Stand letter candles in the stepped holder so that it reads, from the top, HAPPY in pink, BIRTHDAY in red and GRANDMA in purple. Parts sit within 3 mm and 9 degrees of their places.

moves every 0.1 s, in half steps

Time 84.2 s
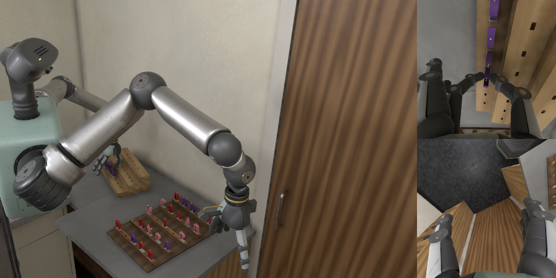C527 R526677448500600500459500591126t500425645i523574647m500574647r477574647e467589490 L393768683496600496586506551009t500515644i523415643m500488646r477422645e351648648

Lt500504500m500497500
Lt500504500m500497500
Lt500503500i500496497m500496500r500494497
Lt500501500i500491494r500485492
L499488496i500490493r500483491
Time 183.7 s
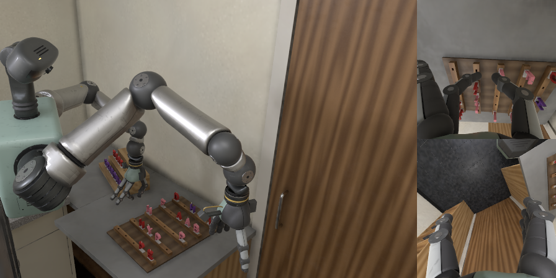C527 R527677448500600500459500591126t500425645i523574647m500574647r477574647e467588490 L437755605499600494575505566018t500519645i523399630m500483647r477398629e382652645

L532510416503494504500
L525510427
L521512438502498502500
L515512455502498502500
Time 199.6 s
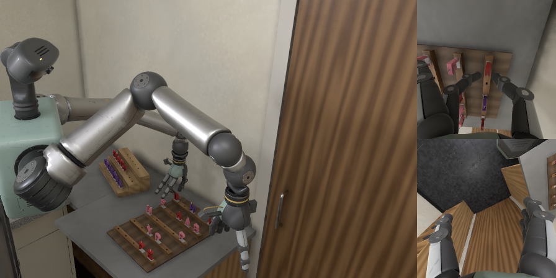C527 R527677447500600500459500591126t500425645i523574647m500574647r477574647e466588490 L479764635496600496572506569018t500519645i523398630m500483647r477399631e417659624

L498518498
L498516498
L496512499
L496508499
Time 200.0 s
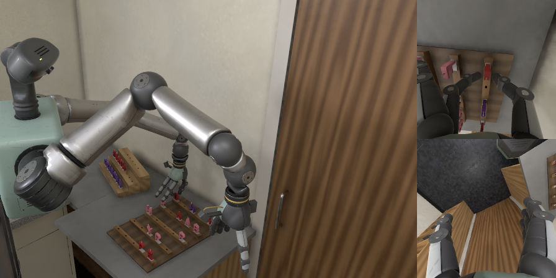C527 R527677447500600500459500591126t500425645i523574647m500574647r477574647e466588490 L480768635496600496572506569018t500519645i523398630m500483647r477399631e418662621

hold
hold
L497496496
hold
Lt500498500m500502500r500498498
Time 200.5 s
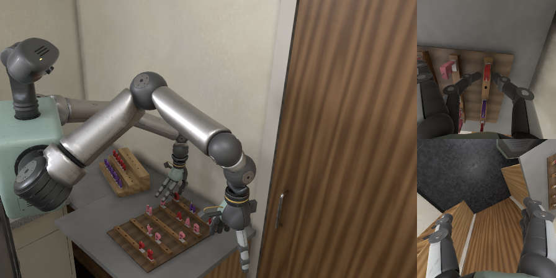C527 R527677447500600500459500591126t500425645i523574647m500574647r477574647e466588490 L480768635496600496572506569018t500519645i523398630m500483647r477399631e418662621

Lt500495500m500505500
Lm500505500
Lt500495500m500505500
Lt500495500m500505500
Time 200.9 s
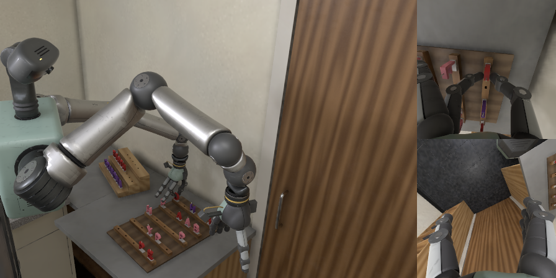C527 R527677447500600500459500591126t500425645i523574647m500574647r477574647e466588490 L480768635496600496572506569009t500514645i523398630m500488647r477400632e418662621

Lt500495500m500505500
Lt500499500m500503499
Lt500496498i500501500m500508496r500499499
Lt500493496i500504503m500514493r500502502
Lt500491495i500507505m500515493r500506504
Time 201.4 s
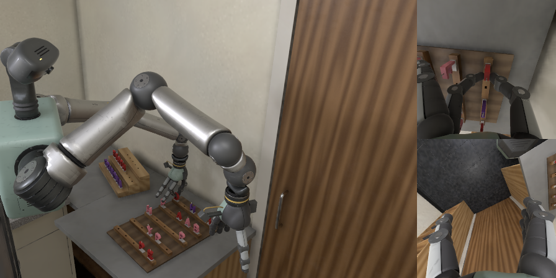C527 R527677447500600500459500591126t500425645i523574647m500574647r477574647e466588490 L480768635496600496572506569006t500513645i523402633m500490646r477401633e418662621

L498496498t500490496i500506505r500507505
L498486498i500504503r500507505
L496472499i500502501r500507504
L492460501i500502501r500507504
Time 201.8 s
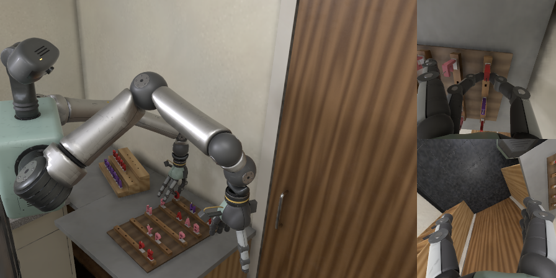C527 R527677447500600500459500591126t500425645i523574647m500574647r477574647e466588490 L480765635496600496572506569005t500513645i523410639m500490646r477409638e418660623

L486454502500502500500i500502501r500507504
L474452512i500504503r500507504
L455456523500504500500i500505503r500507504e459468539
L437458536498506500500e444466545
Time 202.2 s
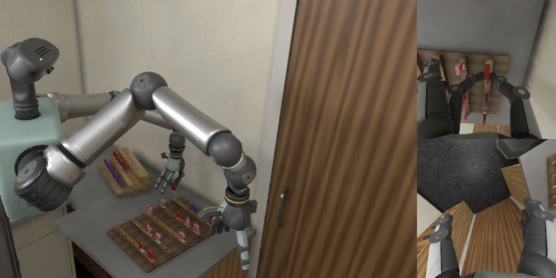C527 R527677447500600500459500591126t500425645i523574647m500574647r477574647e467588490 L474755638496600497573505568005t500512645i523413641m500490646r477418643e410654631

L424464544498508500500i500500499r500504502
L415468550500508500500i500501500r500503501
L413472552500508500500i500502501e429468539
L411474552498508500500i500505502e430468533
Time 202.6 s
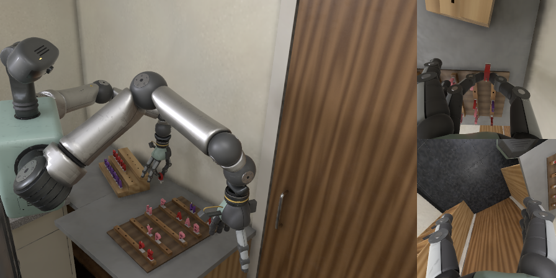C527 R526677448500600500459500591126t500425645i523574647m500574647r477574647e467588490 L457749649496600496577505563005t500512645i523416642m500490646r477422645e393647642

L409476552498508502500e429476525
L409480551500508502500
L411484550500508500500i500503501
L409488551500508500500
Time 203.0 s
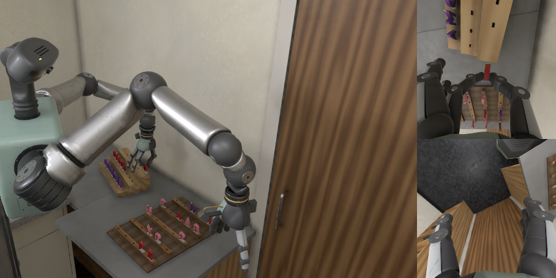C527 R527677448500600500459500591126t500425645i523574647m500574647r477574647e467588490 L437745661496600496581506558005t500512645i523421644m500490646r477422645e375643647

L411490552500508500500
L418498547500508502500
L427508540500506502500
L442518531500504500500
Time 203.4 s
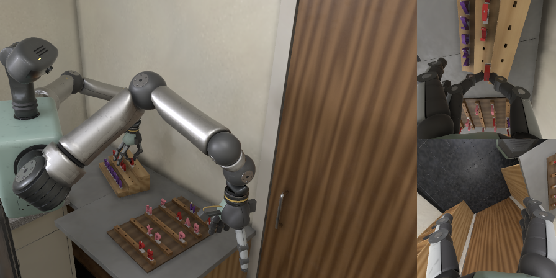C527 R526677448500600500459500591126t500425645i523574647m500574647r477574647e467588490 L419745672495600497584506553005t500512645i523422645m500490646r477422645e361642649

L457526523500504500500
L474528512
L488526504
L496514499
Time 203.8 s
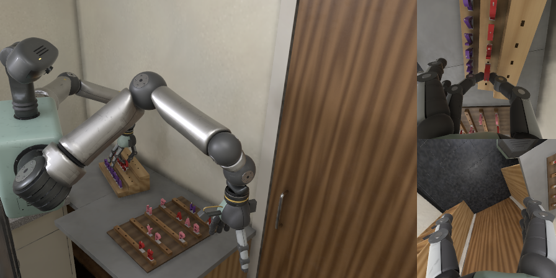C527 R526677448500600500459500591126t500425645i523574647m500574647r477574647e467588490 L413751676495600496585506552005t500512645i523422645m500490646r477422645e358644649

hold
hold
L500498498
L500498498
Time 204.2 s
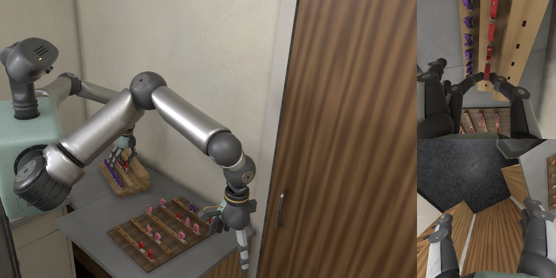C527 R526677448500600500459500591126t500425645i523574647m500574647r477574647e467588490 L413752676495600497585506552005t500512645i523422645m500490646r477422645e358644649

hold
hold
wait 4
L499496496
L501496496
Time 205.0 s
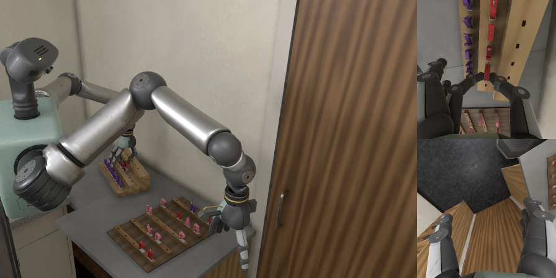C527 R526677448500600500459500591126t500425645i523574647m500574647r477574647e467588490 L413752676495600497585506552005t500512645i523422645m500490646r477422645e358644649

hold
hold
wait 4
L497500496
L497504496
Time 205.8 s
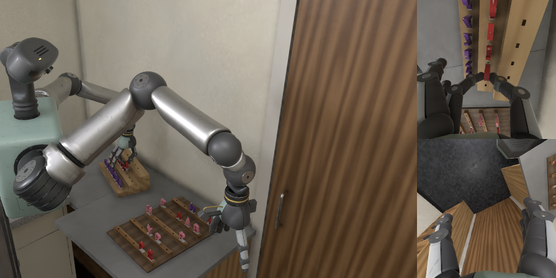C527 R527677448500600500459500591126t500425645i523574647m500574647r477574647e467588490 L413752676495600497585506552005t500512645i523422645m500490646r477422645e359645649

L497506496
L499506496
L499506496
L499508496
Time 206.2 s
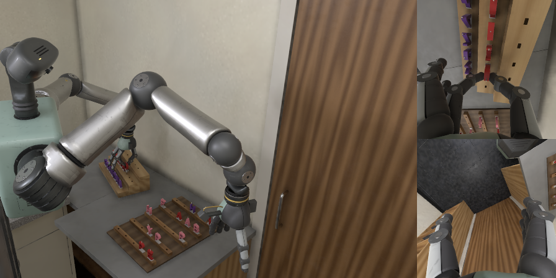C527 R527677448500600500459500591126t500425645i523574647m500574647r477574647e467588490 L413754675495600497585506552005t500512645i523422645m500490646r477422645e359645649

L497506496
L498504498
L500504498
L499504496
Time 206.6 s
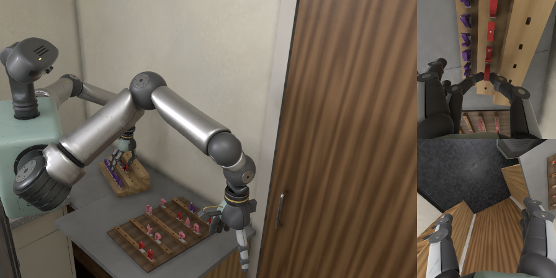C527 R526677448500600500459500591126t500425645i523574647m500574647r477574647e467588490 L413756675495600497585506552005t500512645i523422645m500490646r477422645e360646649

L499504496
L499504496
L497506496
L498506498
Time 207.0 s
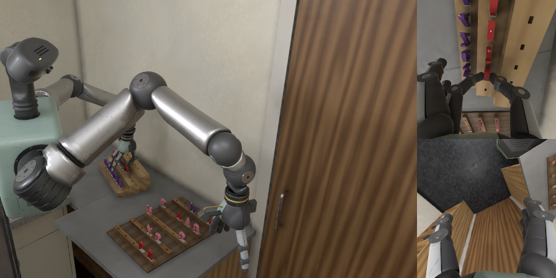C527 R527677448500600500459500591126t500425645i523574647m500574647r477574647e467588490 L413758675495600497585506552005t500512645i523422645m500490646r477422645e360647649

L500506498
L499506496
L497506496
L498502498
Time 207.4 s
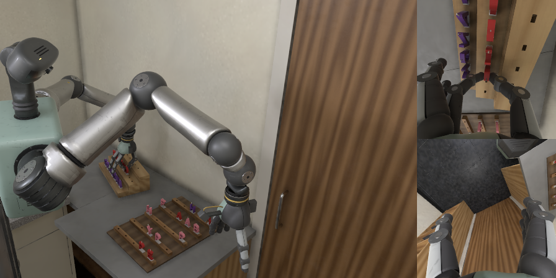C527 R527677448500600500459500591126t500425645i523574647m500574647r477574647e467588490 L413760675495600497585506552005t500512645i523422645m500490646r477422645e361647648

hold
hold
Lt500493497m500510496
Lt500498499m500504499
Lt500501500m500499500
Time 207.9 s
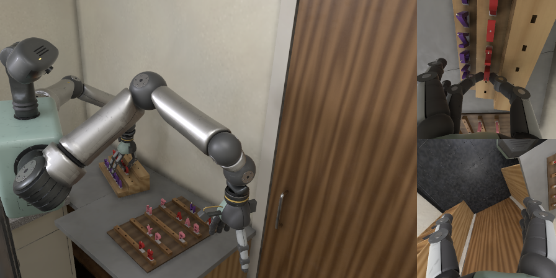C527 R527677448500600500459500591126t500425645i523574647m500574647r477574647e467588490 L413760675495600497585506552007t500514645i523422645m500488647r477422645e361647648

hold
Lt500501500
Lt500501500m500500499
Lt500503500i500498499m500497500r500498499
Lt500505500m500495500
